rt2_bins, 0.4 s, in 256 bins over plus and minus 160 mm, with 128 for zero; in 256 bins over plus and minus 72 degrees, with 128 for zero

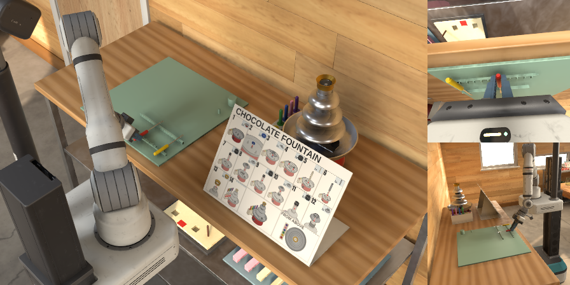R 381 358 29, 58 1 -82, -1 100 1, 11. Base. Camera -453 -906 1384, 50 53 -68, 71 -71 -3

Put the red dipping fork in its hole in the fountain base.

0 140 114 156 130 133 132 255 128 128 128
